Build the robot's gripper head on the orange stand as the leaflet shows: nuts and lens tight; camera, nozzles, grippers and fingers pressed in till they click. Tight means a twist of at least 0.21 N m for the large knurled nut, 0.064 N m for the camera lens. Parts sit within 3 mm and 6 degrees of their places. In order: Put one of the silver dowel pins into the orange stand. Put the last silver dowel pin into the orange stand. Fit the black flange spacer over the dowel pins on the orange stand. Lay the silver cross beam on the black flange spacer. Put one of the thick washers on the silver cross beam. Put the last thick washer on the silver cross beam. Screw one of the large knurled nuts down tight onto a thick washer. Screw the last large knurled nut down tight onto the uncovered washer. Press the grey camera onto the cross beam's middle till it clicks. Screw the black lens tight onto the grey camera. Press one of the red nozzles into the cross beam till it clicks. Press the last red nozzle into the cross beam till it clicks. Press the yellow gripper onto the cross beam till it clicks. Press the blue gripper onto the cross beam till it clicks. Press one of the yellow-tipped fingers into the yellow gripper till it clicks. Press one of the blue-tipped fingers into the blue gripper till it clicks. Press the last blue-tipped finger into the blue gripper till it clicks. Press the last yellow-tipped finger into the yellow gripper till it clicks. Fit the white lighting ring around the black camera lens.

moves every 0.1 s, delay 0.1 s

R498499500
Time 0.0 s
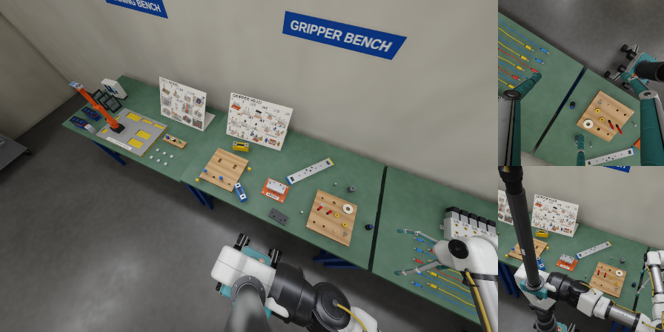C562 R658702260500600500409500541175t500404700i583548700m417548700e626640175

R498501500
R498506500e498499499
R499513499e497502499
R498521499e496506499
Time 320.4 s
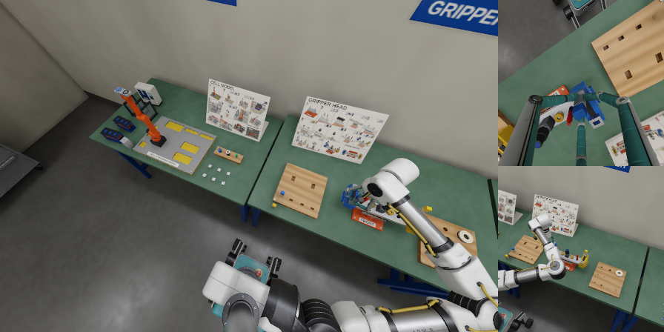C562 R615698316504600502492498600010t500489698i509506698m491507699e636635226

R500496499
hold
R499496499
hold
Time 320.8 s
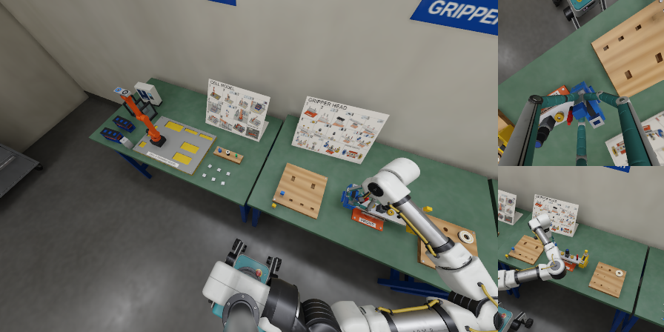C562 R614698315504600502492499600010t500489698i509506698m491507699e635634226

hold
R498498499
Ri472483485
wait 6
Rt500516494i480488491m522486490
Rt500505499i494496498m507496498
Rt500499500i501500500m499500500
Rt500499500i501501500m499501500
Rt500499499i501501499m499501499
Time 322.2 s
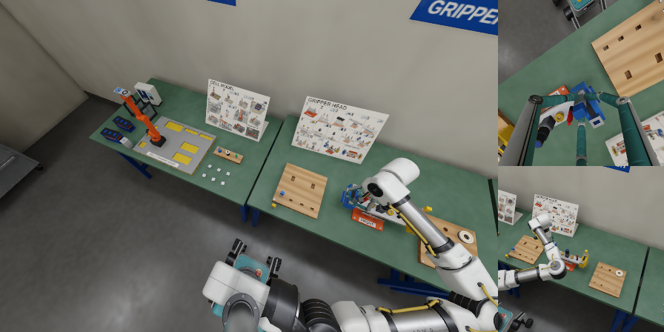C562 R614697315504600502492498600014t500487699i511507699m488508700e635634226

Rt500498499i502501499m499501499
Rt500493500i505502500m494503499
Rt500493501i506502501m494502500
Rt500496501i505502501
Rt500499501i503501501
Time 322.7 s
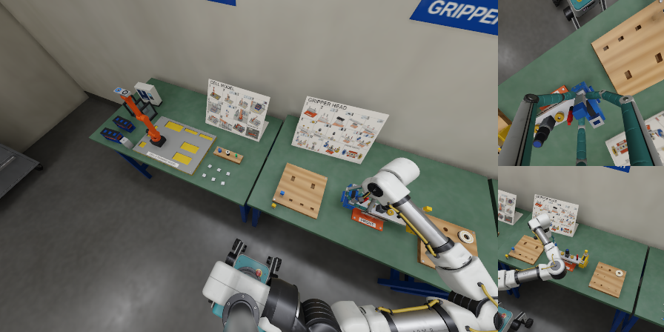C562 R614697315504600502492499600026t500480698i515510698m483511699e635634226

hold
hold
R499497500t500499500
R499487499
R499473499
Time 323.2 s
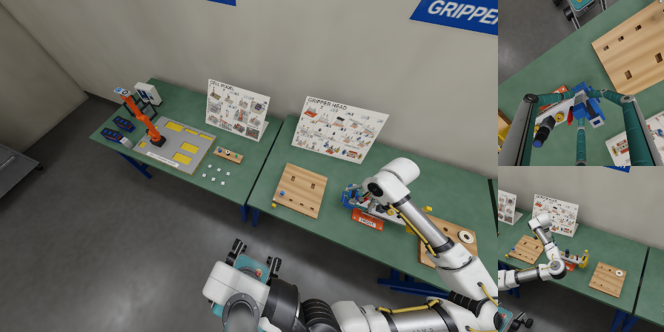C562 R614697315504600502492499600030t500479699i518511699m482511699e635634226

R498459499
R493452501
R472460506e493480515
R450473512499499501500e490479527
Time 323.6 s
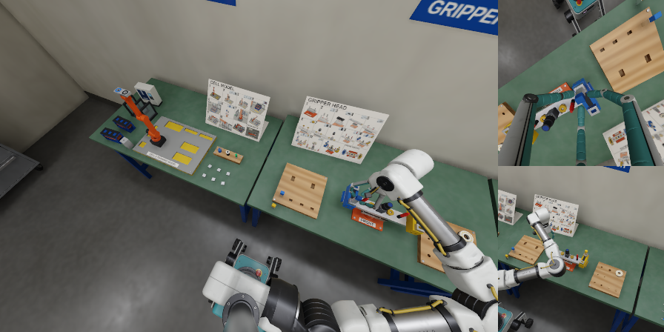C562 R613683316504600502492498600030t500478699i518511699m482511699e634630227

R433490515e489483533
R428501517e487486537
R427509516e486489538
R428514516500499501500e484493541
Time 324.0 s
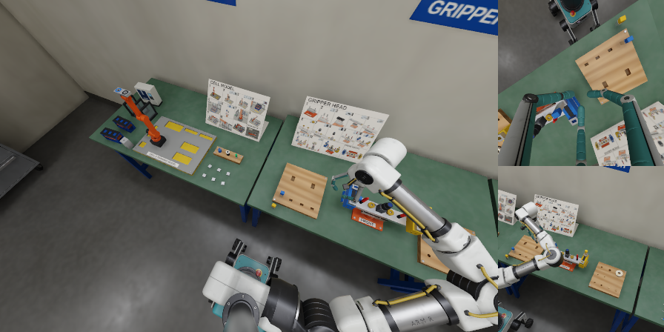C562 R590680321503600501491499600030t500478699i518511699m482511699e630623238

R429518516500499502500e483497542
R431523516e481498542
R435526515500500502500
R439529513500499502500
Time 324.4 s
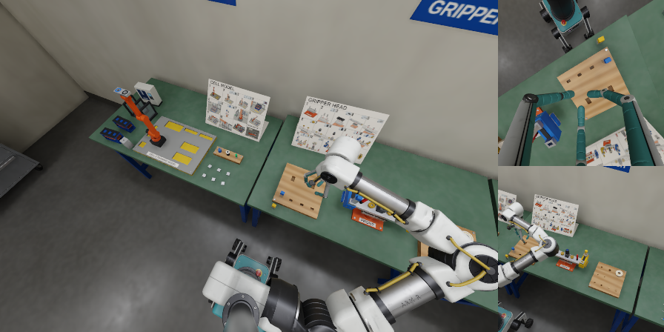C562 R565687327502600501490500600030t500478699i518511699m482511699e623620254

R446531512
R453533510
R462533508
R470533506500500501500e489514521
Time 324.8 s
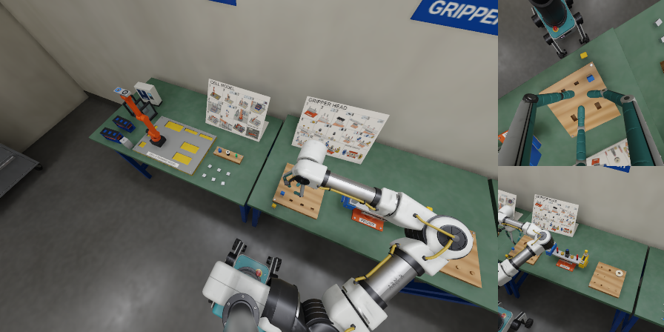C562 R547699331501600500490500599030t500478699i518511699m482511699e615622269

R478531504e492513516
R485528503
R491524501
R495519500501499501500
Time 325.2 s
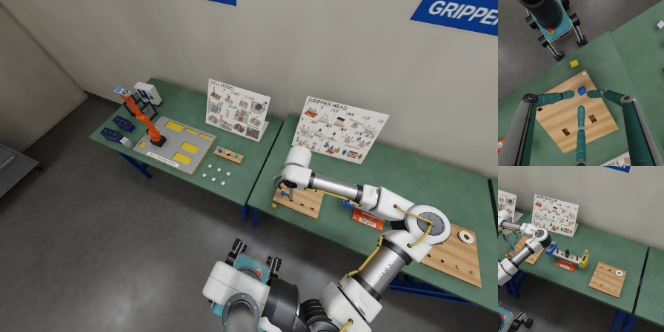C562 R540710333501600500490500599030t500478699i518511699m482511699e611627276

R498511500
hold
R499500499500500500500
hold
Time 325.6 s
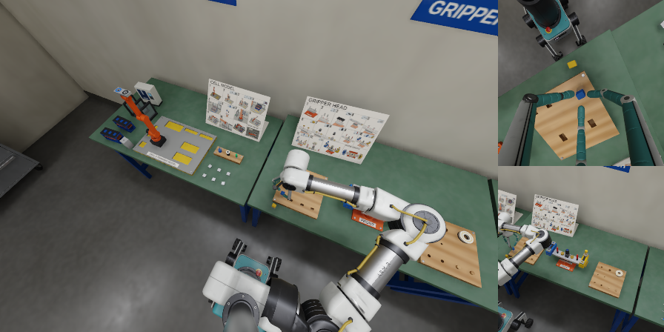C562 R539715333500600500489500599030t500478699i518511699m482511699e611630277

hold
R498507500
R498515500
R498522500
R499523500
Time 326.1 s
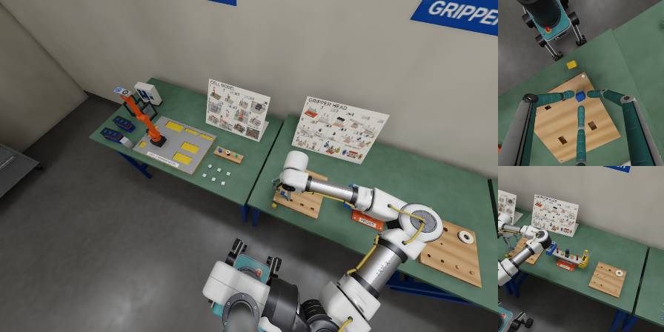C562 R539718333500600500489500599030t500478699i518511699m482511699e611631278

R499521499
R499520499
R499517499e501508501
R499515499
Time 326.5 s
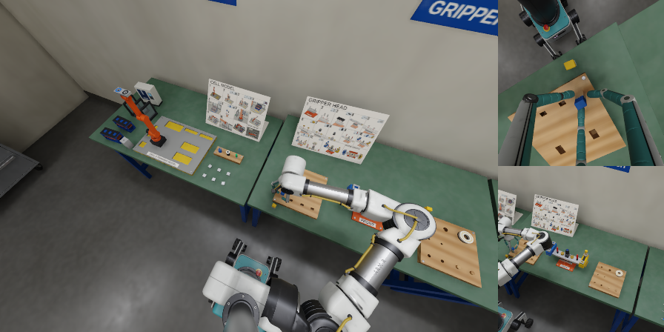C562 R539726333500600500489500599030t500478699i518511699m482511699e612636279

R499512500
R499510499t500503500i498499500m502498500
Rt500505500i496498500m504497500
Rt500505500i496498500
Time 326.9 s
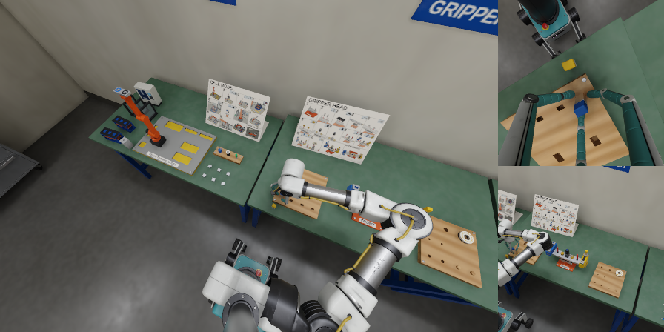C562 R539730332500600500489500599027t500480699i517510699m483510699e611638279

R498499500t500505500i496497500m504498500
Rt500505500i496497500m504498500
Rt500505500i496497500m504498500
Rt500501500i496498500m500499500
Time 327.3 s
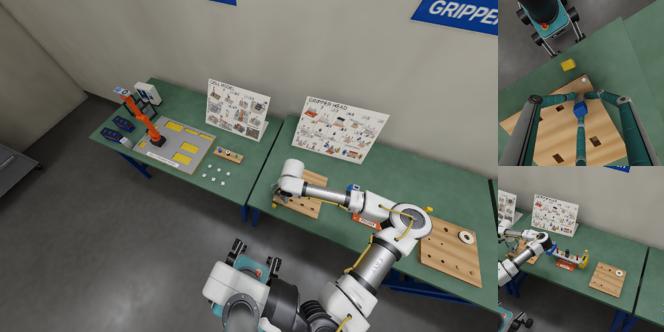C562 R539731333500600500489500599017t500486700i513507699m487508700e611638279

Rt500503498i496498498m504497498
Rt500507497i491495496m510494496
Rt500509497i490494496m512493496
R499499499m512494496
Rm511494496
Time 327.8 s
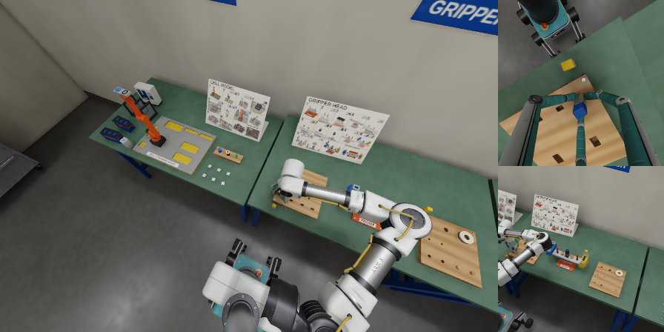C562 R539731333500600500489500599013t500487699i511506699m488507699e611638279

hold
Rm510493496
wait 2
R499492500
R499484500
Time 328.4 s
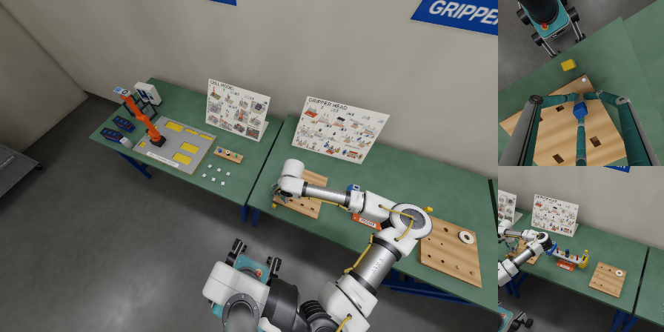C562 R539731332500600500489500599013t500488699i511506699m488507699e611638279

R500474500
R502468499
R509463499
R516460499e509479483
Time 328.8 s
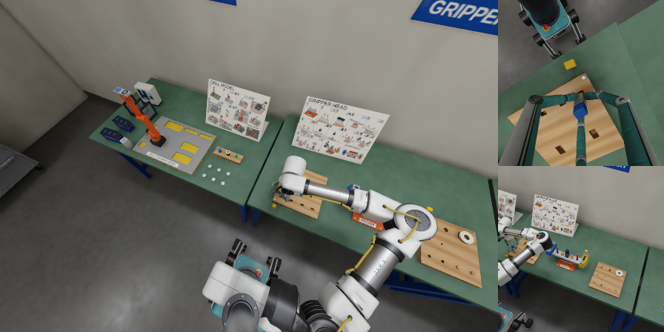C562 R540723333500600500489500599013t500488699i511506699m488507699e612635278

R527459499
R537459499
R547461499
R555463500
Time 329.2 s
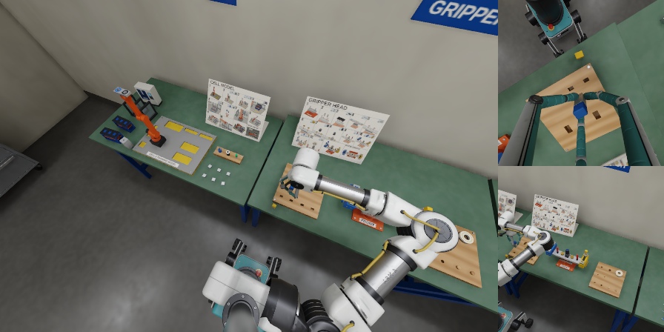C562 R549709332500600500489500599013t500488699i511506699m488507699e616628270

R560467500e520495465
R561471499t500507498i490495496m510492495e518495465
R560476499
R558480499
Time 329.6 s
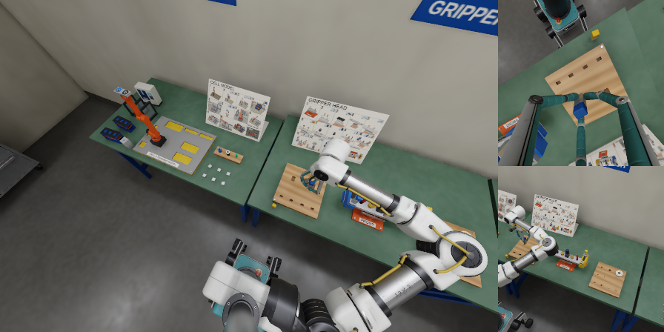C562 R570698333499600500489499599013t500488699i510506699m488507699e623626258

R556483500
R553485499
R549488499
R546490499e506502486
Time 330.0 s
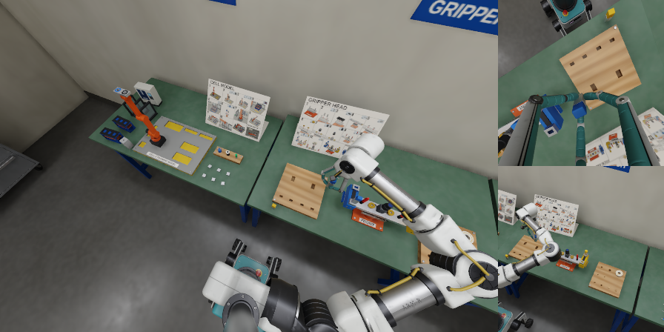C562 R588692333499600500489500599013t500488699i510506699m488506699e627626249

R542492499500501499500e505502488
R539493499e504501489
R536495499
R533496500
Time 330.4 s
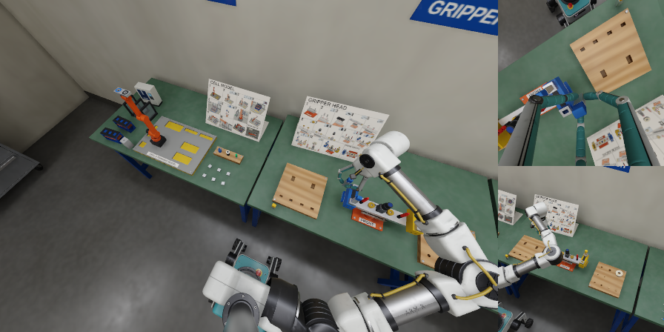C562 R605689333499600500489500599012t500488699i510506699m488506699e629627245

R529497499i492495497m511493496
R525498499
R520501499
R515505500
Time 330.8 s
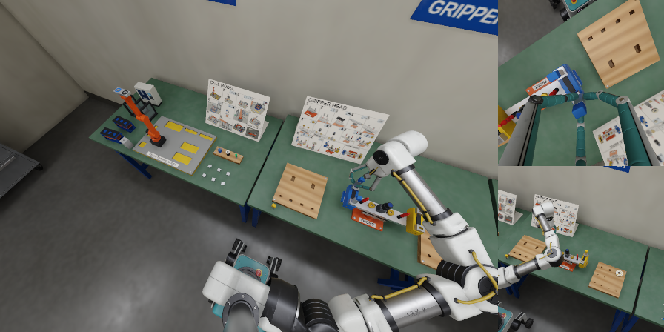C562 R618688333499600500490500599013t500488699i510506699m488506699e630628242

R508508500
R502509500
R499506499
hold
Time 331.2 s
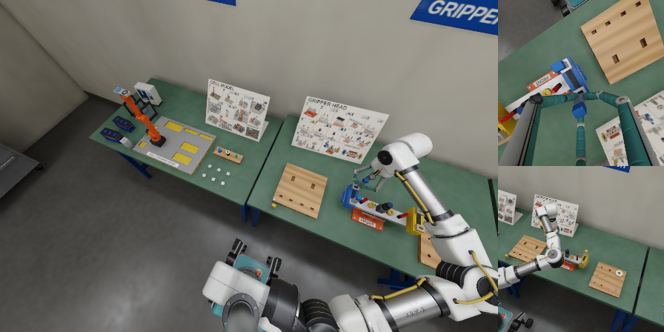C562 R622691333500600500490500599013t500488699i510506699m488506699e631630242

hold
hold
R497502500500500499500
R497505500
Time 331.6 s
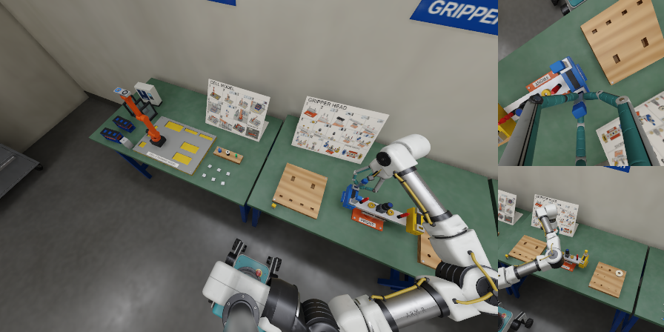C562 R622692333500600500490500599013t500488699i510506699m488506699e631631242

R497506500
R498504500
R498503500
R498503499
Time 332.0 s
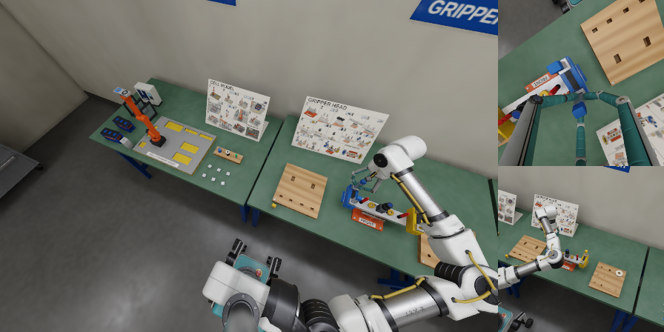C562 R622694333501600500490500599013t500488699i510506699m488506699e631631242

R498504499
R499504499
hold
hold
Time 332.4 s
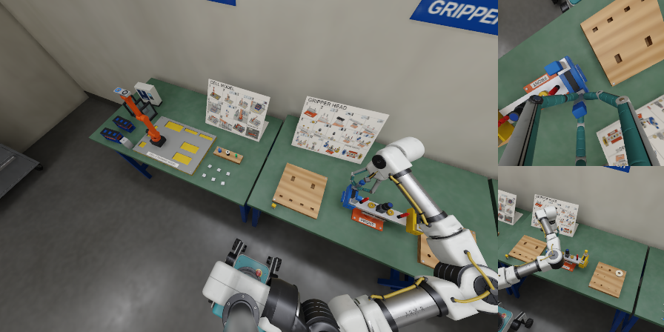C562 R622696333501600500490500599013t500488699i510506699m488506699e631632242

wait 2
R498501499t499514495i484491493m518488492
R498504499t499522491i474485487m528483486
R498507499t499523490i473484486m529482485e500500500
R499508499m530481485e501502500
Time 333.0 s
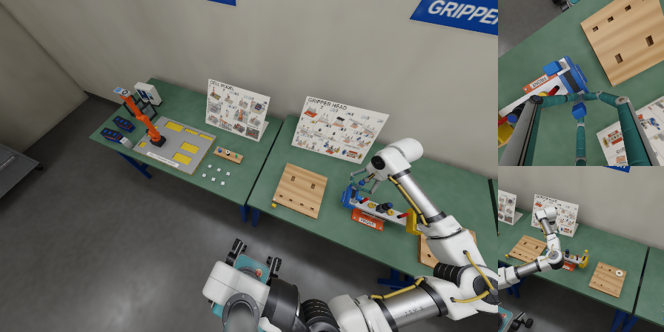C562 R622697333501600500490500599010t500489698i509505698m489507699e631633242

R499510499m529481485e501503500
R499512500t499521492
Rt499521492
R499509499t500522492i473484487m529483486
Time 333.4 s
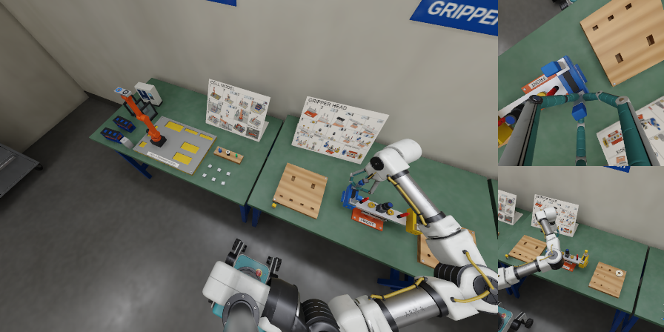C562 R622698334501600501490499599010t500489698i508505697m489506698e632632242

R499505499
R499500499
R499497499
R499496499
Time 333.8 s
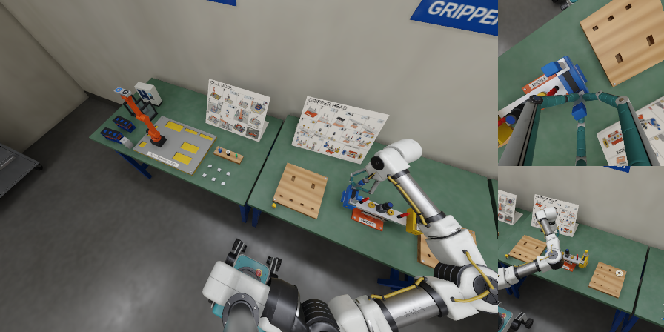C562 R622698333501600500490500599010t500489698i508505698m489507698e632632242

R499496499
R499496499
hold
hold
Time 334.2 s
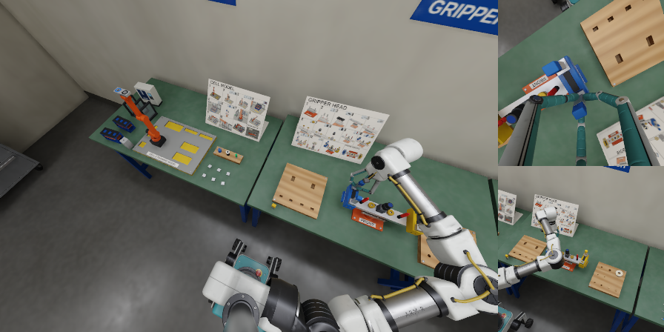C562 R622698333501600500490500599010t500489698i509505698m490507698e631632241

Rt500511496i486491494m515491494
Rt500500499i499500500m501500500
Rt500499500i501500500m499500500
Rt500499500i501501500m499501500
Rt500499500i501501499m499501499
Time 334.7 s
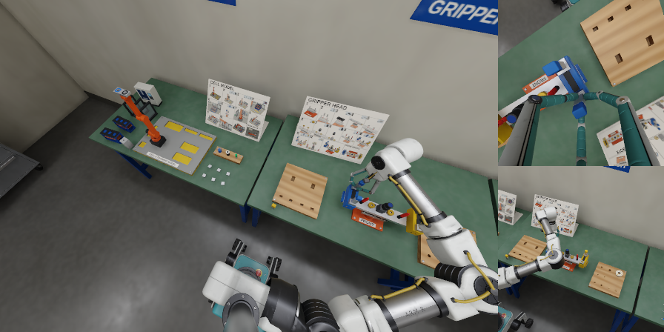C562 R622697333501600500490500599013t500487698i510506699m488508699e631632241

Rt500498499i501501499m498501499
Rt500494500i506503500m495502500
Rt500493501i506503501
hold
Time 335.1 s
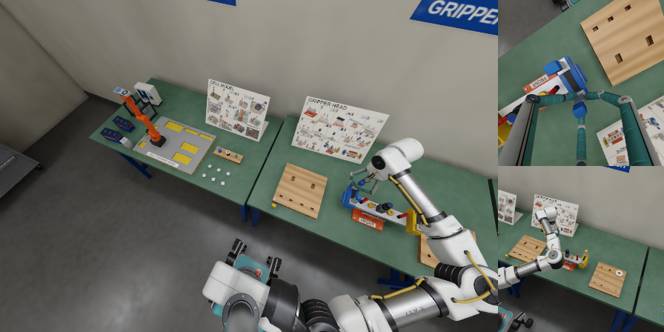C562 R622697333501600500490500599020t500484698i513508698m485510698e631632241

Rt500498501i502501501m498500501
hold
hold
Ri501500500
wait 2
R498487499
R498473499
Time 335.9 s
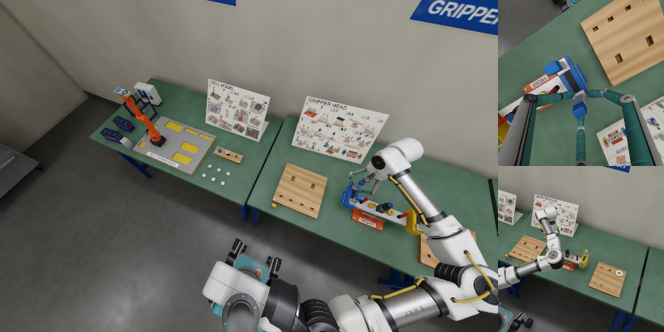C562 R622697333501600500490500599030t500479699i519511699m481511700e631632241

R495457499
R488452498500501500500
R467461495e494482504
R445477492499502500500e494484504
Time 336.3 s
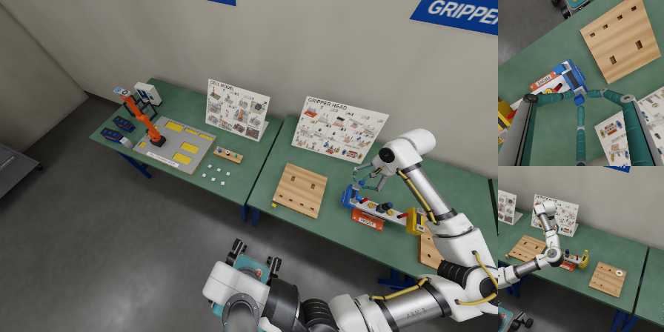C562 R619683333501600501490500600030t500479699i519511699m481511700e630628242

R429493489499502500500e495489505
R424503488500503500500e495492507
R424509488e495494509
R424513487500502501500e493494514
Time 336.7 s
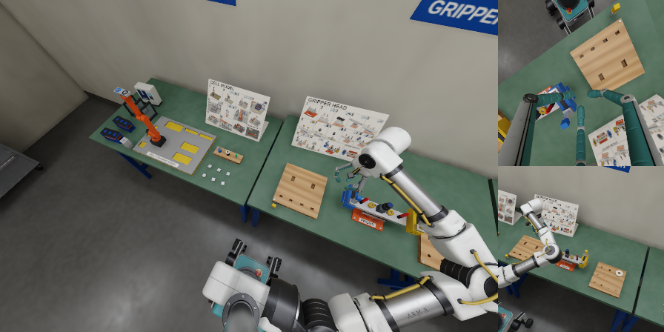C562 R596681329501600500493500600030t500479699i519511699m481511700e628622244

R424516488500502501500
R425519488499503501500
R427522488
R428525489500502501500e484499531
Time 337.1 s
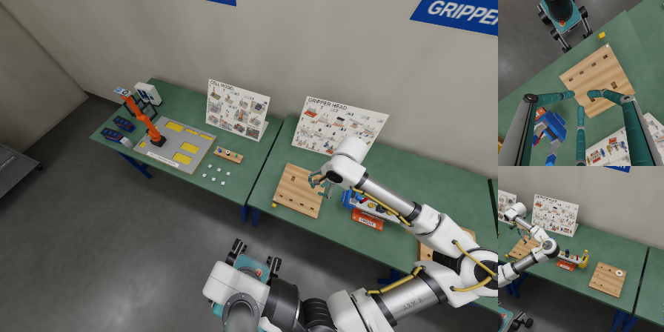C562 R569687325501600500496500600030t500479699i519511699m481511700e624620252

R431529489500502501500e483499531
R435532489500503501500e480500533
R442533491
R449534492500502501500
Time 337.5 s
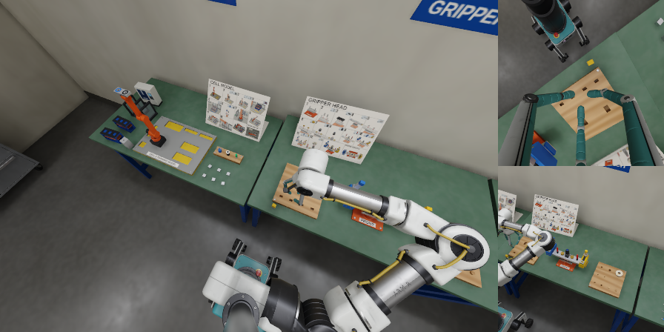C562 R545698321501600500499500600030t500479699i519511699m481511700e617618264

R459535493
R467535494501501501500
R477533496501501501500
R484530497501501501500
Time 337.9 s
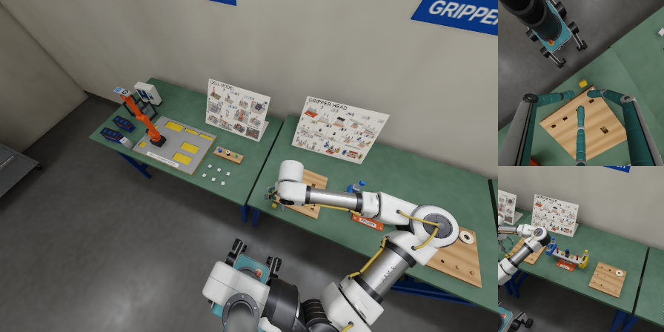C562 R531711319501600500501500600030t500479699i519511699m481511700e610622275

R490525498
R494520498500501501500
R497511499
hold
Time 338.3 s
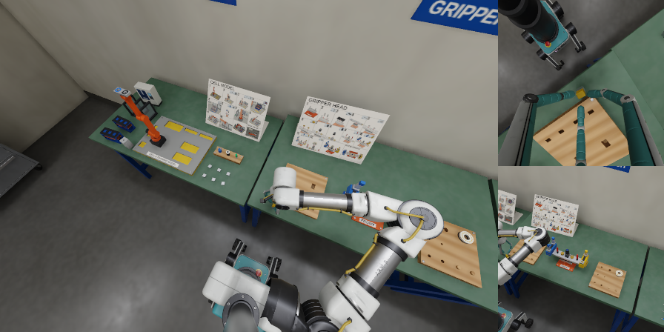C562 R528720318500600500502500600030t500479699i519511699m481511700e609627279

R499500500
hold
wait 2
R499507499
R499515500e500507502
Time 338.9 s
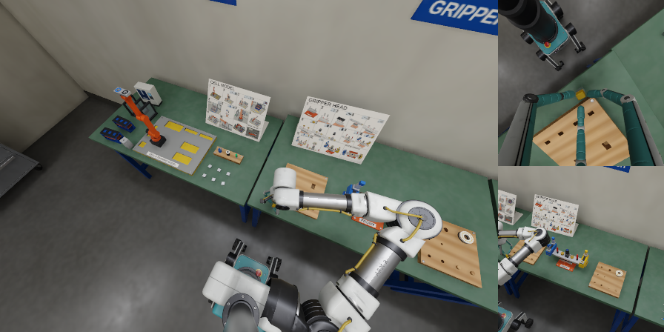C562 R528720318500600500502500600030t500479699i519511699m481511700e609628279

R498521499
R498520500
R498519499
R499516499
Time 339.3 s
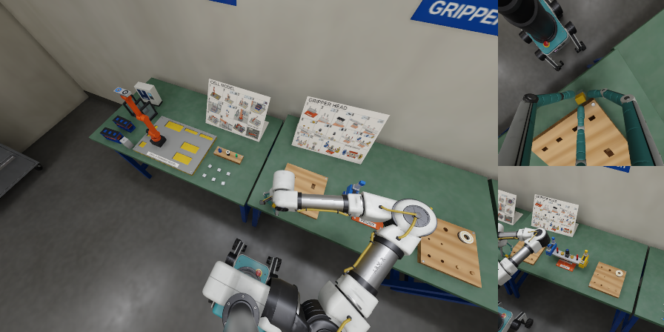C562 R528727318500600500502500600030t500479699i519511699m481511700e609632281

R499513500
R499510500t500502500i497499500m503499500
R499506500t500504500i496498500m505497500
Rt500504500i496498500
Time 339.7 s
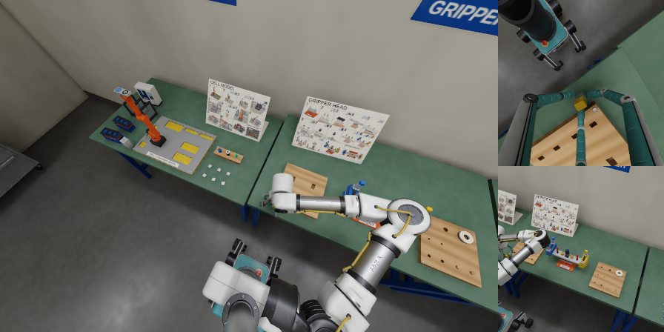C562 R528732318500600500502500600029t500479699i518510699m482510700e609635282

Rt500504500i496497500m505497500
Rt500504500i496497500m505497500
Rt500504500i496498500m505497500
Rt500499500i495498500m501500500
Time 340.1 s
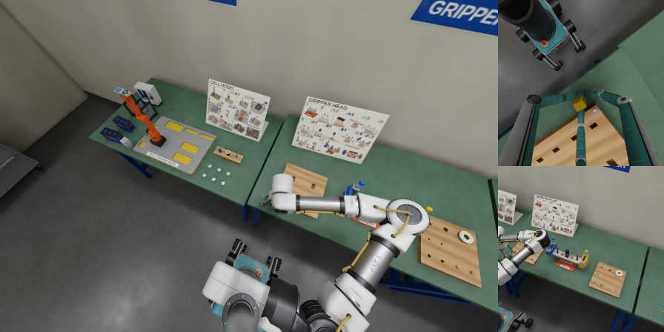C562 R528733318500600500502500600017t500485699i513507700m488507700e609636282

Rt500503499i495497498m505497498
Rt500508497i491494496m511493495
Rt500507498i495497497m508495496
hold
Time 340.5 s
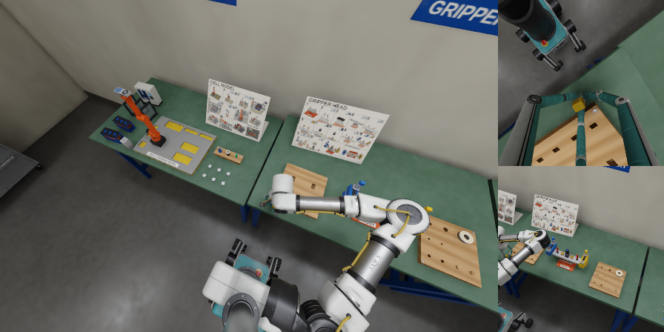C562 R528733318500600500502500600014t500485699i510506699m489506700e609636282

Rm507495497
hold
Rm506494497
hold
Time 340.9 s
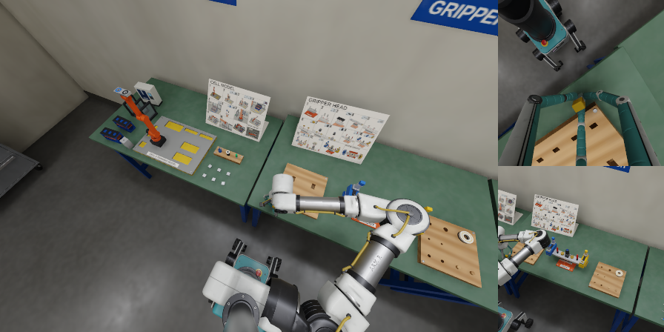C562 R528733318500600500502500600013t500486699i510505699m490507699e609636282

hold
R499492499t500506498i494497498m507493497
R500483499
R504474498
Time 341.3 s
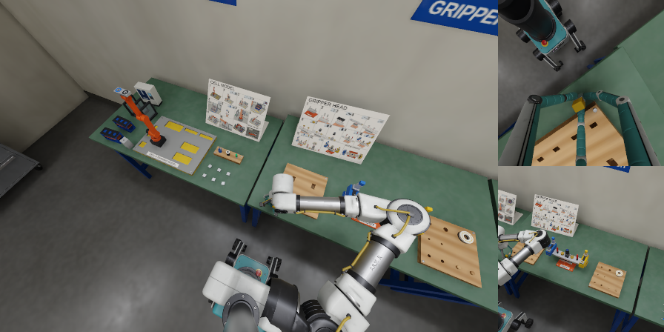C562 R528732318500600500502500600013t500486699i510506699m490506699e609635282

R510468497500499499500t500507498m508492497
R520465495i494496498
R529464493500499500500
R540465491500499500500i493496498m509492496e529483456
